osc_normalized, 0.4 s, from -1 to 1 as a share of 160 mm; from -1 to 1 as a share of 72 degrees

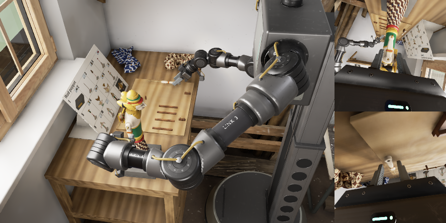R 500 -410 769, 66 0 -75, 1 100 1, 37. L 571 265 1038, 1 -86 -52, 100 1 0, 37. Base. Camera 242 1037 1941, 15 -71 -69, -98 -17 -5

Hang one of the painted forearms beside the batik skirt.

[0.016, 0.003, -0.018, 0.000, 0.000, 0.000, 0.34, 0.000, 0.000, 0.000, 0.000, 0.000, 0.000, 0.33, 0.000, 0.000, 0.000]
